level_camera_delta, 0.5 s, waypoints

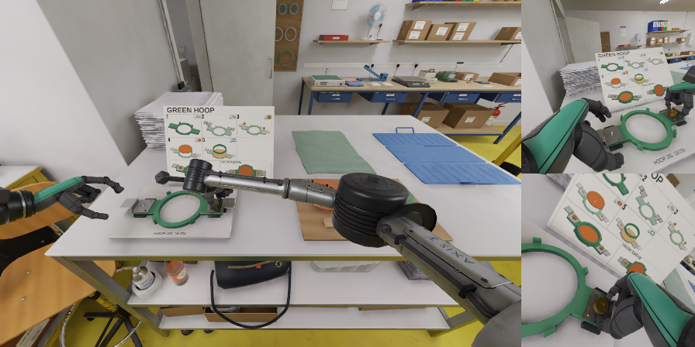R -143 451 417, 0 100 0, 10 0 100, 19, tips 15 23 125, 15 71 125, 7 44 72, -10 41 64, -22 39 59. L -412 373 347, 57 79 22, 1 26 -97, 66, tips 15 -6 124, 24 -87 125, 6 -87 126, -10 -41 66, -21 -39 60. Base. Head 0 38. Camera 496, 0 62 78, 100 0 0

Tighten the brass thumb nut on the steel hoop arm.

R500500500500500500576t500465499i509534499m498561554r500499501l500500500 L500500500500500500501t500500500i500499500m500500500r500500499l500500500
